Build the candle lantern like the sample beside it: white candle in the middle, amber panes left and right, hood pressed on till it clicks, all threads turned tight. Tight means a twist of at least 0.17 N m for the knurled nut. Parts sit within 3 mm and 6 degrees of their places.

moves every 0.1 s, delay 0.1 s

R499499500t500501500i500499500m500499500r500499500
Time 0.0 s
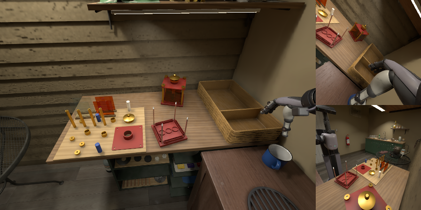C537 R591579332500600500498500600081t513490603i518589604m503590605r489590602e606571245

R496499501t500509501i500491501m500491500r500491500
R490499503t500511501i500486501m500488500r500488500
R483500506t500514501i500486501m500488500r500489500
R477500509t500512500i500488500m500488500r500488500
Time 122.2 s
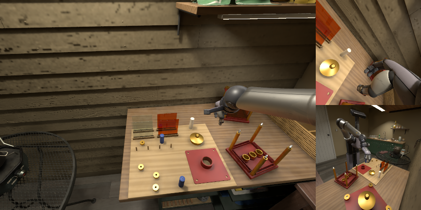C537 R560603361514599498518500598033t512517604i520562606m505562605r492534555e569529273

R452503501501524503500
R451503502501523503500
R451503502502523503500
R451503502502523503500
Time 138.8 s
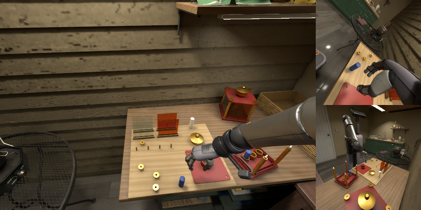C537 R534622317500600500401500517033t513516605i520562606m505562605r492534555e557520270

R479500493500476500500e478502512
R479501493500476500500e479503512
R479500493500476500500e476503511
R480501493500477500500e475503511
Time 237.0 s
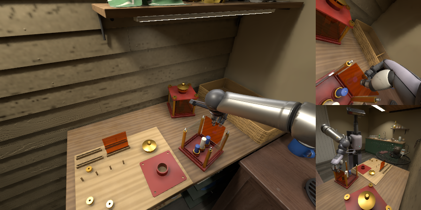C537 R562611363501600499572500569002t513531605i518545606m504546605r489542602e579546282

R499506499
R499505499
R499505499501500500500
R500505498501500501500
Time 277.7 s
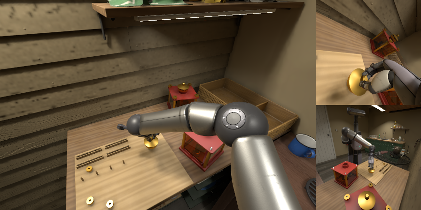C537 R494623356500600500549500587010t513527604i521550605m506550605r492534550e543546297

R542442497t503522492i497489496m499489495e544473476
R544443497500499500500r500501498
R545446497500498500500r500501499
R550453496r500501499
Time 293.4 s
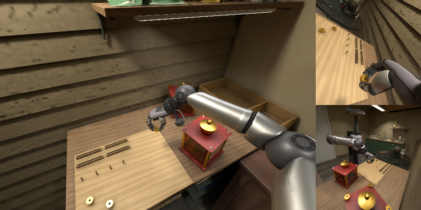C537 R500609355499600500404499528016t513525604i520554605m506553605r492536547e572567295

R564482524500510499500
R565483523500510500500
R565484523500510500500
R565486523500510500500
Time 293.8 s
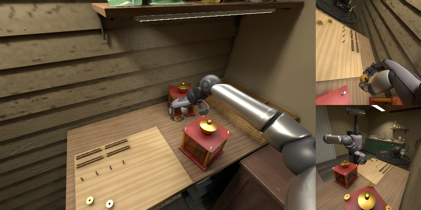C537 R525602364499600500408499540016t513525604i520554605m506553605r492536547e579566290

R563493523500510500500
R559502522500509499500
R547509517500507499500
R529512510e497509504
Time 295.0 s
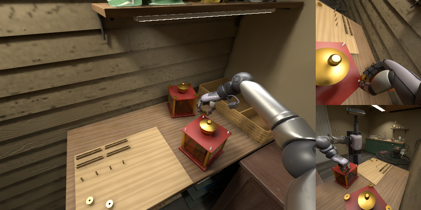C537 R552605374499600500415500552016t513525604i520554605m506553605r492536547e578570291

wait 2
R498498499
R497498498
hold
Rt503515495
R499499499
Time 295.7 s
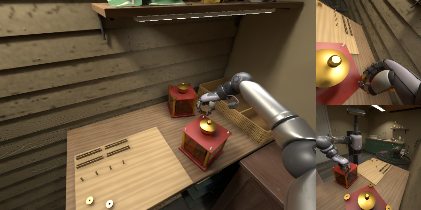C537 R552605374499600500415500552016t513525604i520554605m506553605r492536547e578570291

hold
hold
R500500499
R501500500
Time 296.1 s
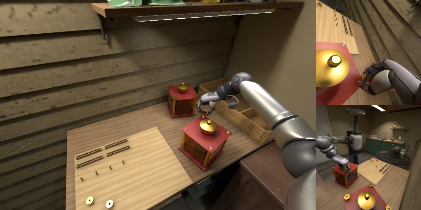C537 R552605374499600500415500552016t514525604i520554605m506553605r492536547e578570291

R501501500500500499500
R500502500
R499503499
R499504499t500516495
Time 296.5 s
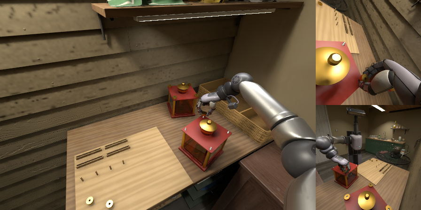C537 R552606374500600500415500552016t514525604i520554605m506553605r492536547e578570291

R499504499
R499505499
R499505499
hold
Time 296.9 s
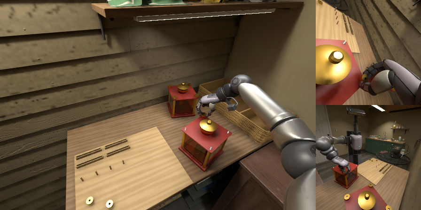C537 R552608374500600500415500552016t513525604i520554605m506553605r492536547e578571291

hold
R499500499500511500500
R499499499500523500500t502514496m499494498
R499498499501532500500i499492498
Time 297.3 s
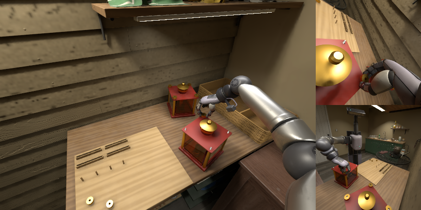C537 R552609374500600500418500557016t512525604i520553605m506552605r492536547e579571291

R499498499501536500500t502513496i499493498
R499498499501543500500m500495498
R499498499500552500500t503512497i498493498
R499498499500558500500
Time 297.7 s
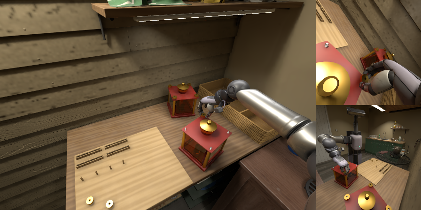C537 R552608374501600500450500587016t512525604i521553605m505552605r492536547e585567284

R498498499501561500500
R498498499501563500500
R498498499501566500500
R498498499501569500500e460482524
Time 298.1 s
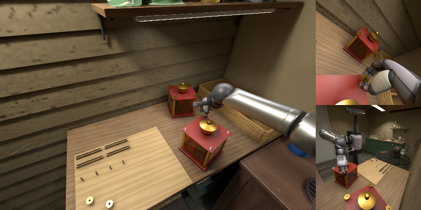C537 R552608374500600499527501596016t512525604i520554605m505553605r492536547e581555285

R498498499501571499500
R498498499501572499500
R498498500501572499500e439509533
R498498499500561499500t501507498i499496499m500498499
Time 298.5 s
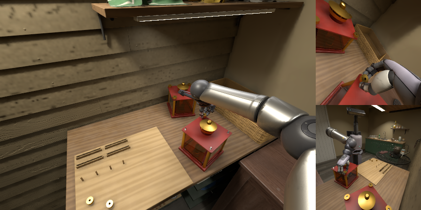C537 R553608374500600500589500546016t512524604i520553605m505552605r492536547e564553295

R498499500500539500500t500501500i500501500m500501500
R498499500500508500500t501499500i500502500m500502500
R499499500500474500500t502498500i500503500m500502500
R499499499499448501500t502497500i500504500m500503500e547488477
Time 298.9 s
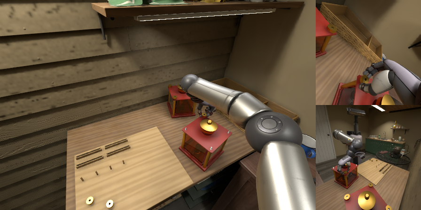C537 R553608374501600501597499525021t511521605i520555605m505555605r492536547e558555298

R499499498499435501500t501495500i500506500m500506500r500499502
R498499498499430501500m500506500r500499504
R498499498500430501500t500498500m500504500r500498506e552509470
R498499498500431500500r500499505
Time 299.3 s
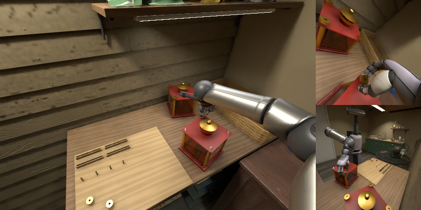C537 R552608374500600499551501586031t512517605i520560605m505561605r492534550e576553288

R498499498501434501500r500499505
R499499499501436501500r500500503
R499499500501438501500e515527496
R500498500501438500500
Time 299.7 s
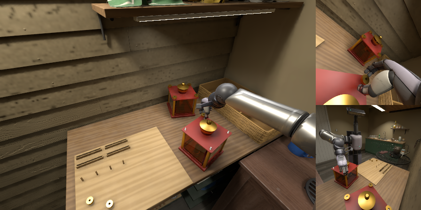C537 R552608374500600499479501598031t512517605i520561605m505561605r492534555e585560283

R500499500501437500500
R500499500501435500500t500502500i500499500m500498500
R498499499501448501500t500506500i500496500m500495500
hold
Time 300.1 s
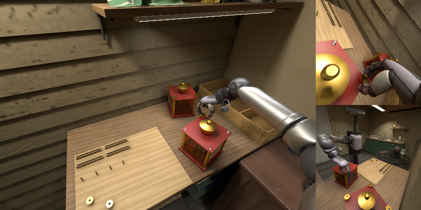C537 R552608374501600499425501566029t512518605i520560605m505560605r492534555e583566287

Rt500505500i500496500m500495500
R499498498500499500500t501500500i500496500m500495500
R499499499500517499500i500496500m500495500e512498490
R499499500500539499500t500499500i500496500m500497500
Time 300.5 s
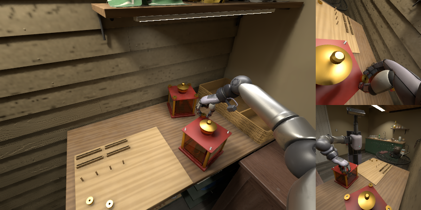C537 R552608374500600500415500553020t512522605i520555605m505554605r492534555e579568291

R499499500500556499500i500496500m500501500e522472473
R498498498501563500500t500503499i500501500m500499499e507451478
R496499498501564501500t501508498i500499499m500496498e484435487
R497500498501564501500t501512497i499496499m499493498r500500498e457426496
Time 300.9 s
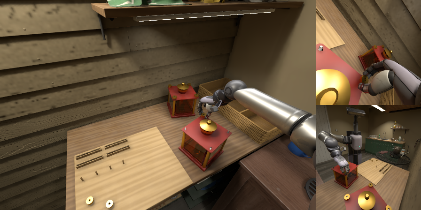C537 R552608374501600499461501592020t512521605i520553605m506554605r492534555e584561284

R500500499501566500500t502514496i499495498m499492497
R503498499501568499500t503513497i499496499r500500497
R503498499501571499500m500490496
R503498499501571499500t502510498i499496499r500500498
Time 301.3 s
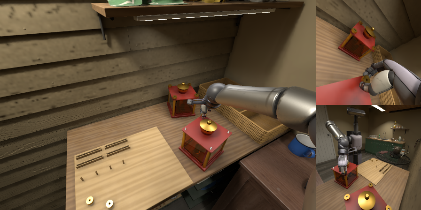C537 R552608374499600499544501590015t513525604i520551605m505554606r492534552e563536285

R502498499501572499500t500510497r500500498
R501498499500571498500
R499499498500562499500t498507498i500497499m500495498
R498499497500540499500t500502500i500501500m500501500r500500501
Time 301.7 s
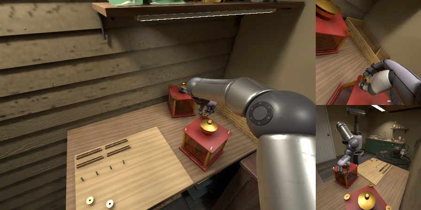C537 R553608374500600500592500538016t515523604i519550604m505552605r492534550e547539292

R498499497500511500500t500501500i500502500m500503500
R499499497500476500500t501498500i500503500m500503500e516483489
R499499498500450500500t500497500i500504500m500504500
R499499498500435501500t499495500i500507500m500506500r500500501
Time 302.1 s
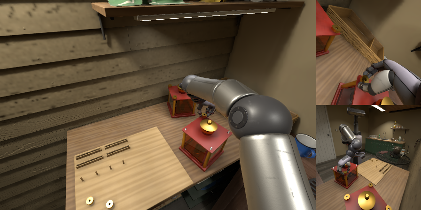C537 R553608374500600500592500539022t515521605i520554605m505556606r492534551e545540293

R497499498500430501500t498495500r500500502e554480472
R497499499500429501500i500505501r500500503
R496499499500430501500t498499500e569514479
R497499499500434501500t499501500r500500502e569532484
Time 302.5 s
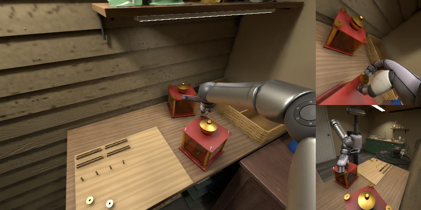C537 R552608374500600499544501590032t513516605i520560605m505561605r492534554e558535287

R499498499501438501500
R501498500501441501500
R502498500501441500500
R501498500501439500500
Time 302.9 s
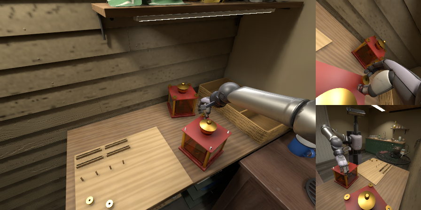C537 R552608374500600499466501594031t513518605i520561606m505561605r492534555e581551283

R501499499501436500500
R500499499501444501500t500506500i500494500m500495500
R498500499501463502500
R498499499501483501500i500494500m500494500
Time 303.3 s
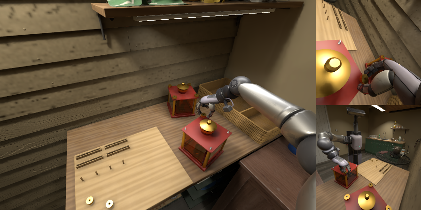C537 R552608374500600500419501559026t513520605i520558606m505559606r492534555e580561288

Rt500505500i500494500m500494500
R499499499500510499500t500499500i500494500m500494500
R499499499500531499500t500501499i500498499m500499499e518487482
R499499499500550499500t500506498i500497498m500498498
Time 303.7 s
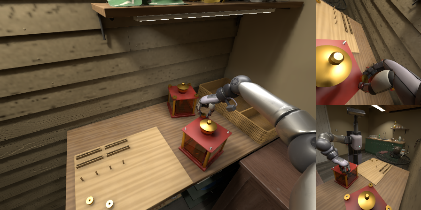C537 R552608374501600499421501561019t513521605i520552606m505553606r492534555e579562289

R500499498501559500500t501513497i499496498m500497498r500500498
R498499499501560500500t502515496i499494498m500494498
R496500499501560501500t502513497r500500497e463439494
R497500499500562500500i499493498e438435502
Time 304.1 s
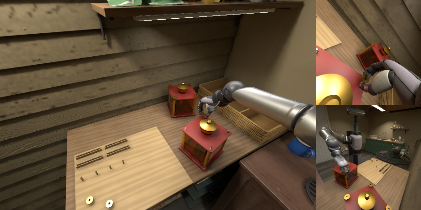C537 R552608374501600499477501597016t511524604i520552605m506554605r492534553e578547283

R499499499501566500500i499495499m499493498r500500498
R501498499501569499500t505512497m499492497r500500498
R501498500501571499500
R500499500501571499500i499493498r500500498e434507522
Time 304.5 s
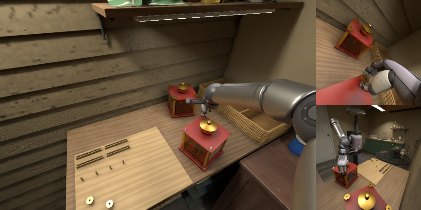C537 R552608374500600499542501591016t512525604i520553606m505554605r492534551e559534285

R499499500501555499500t502511497m500494498r500500498
R498499499501532499500t501509497i499495498m500496498r500501498
Rt501510497r500501498
Rt502511497m500495498
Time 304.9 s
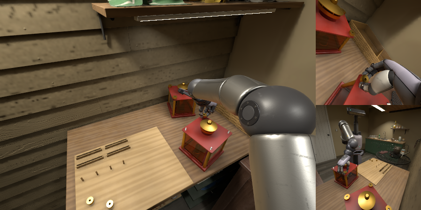C537 R553608374500600500585500552016t513524604i520552605m505553605r492535548e541536291

Rt502509498i499496499m500496499r500501499
hold
R499498499500507500500r500501499
R499498500500528500500m500495498
R499498499499543500500
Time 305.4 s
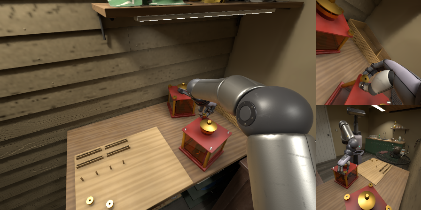C537 R552608374500600500586500551017t513524604i521553605m505554606r492536547e541536291

R498498499499536500500
R497498499500520500500t502511497i498495498
Rt503512497i498494498m500494497
R498498498
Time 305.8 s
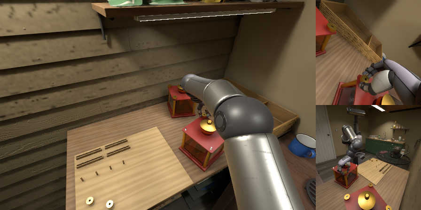C538 R552608374499600499599501514017t512524604i520552605m505554605r492536547e536545297

Rt502508498i499495499m500495498
hold
Rt501507498
Rt501503499i500498499m500498499
R499498499500498500500t500499500i500500499m500500499
R499498499500483500500t500498500i500502500m500502500
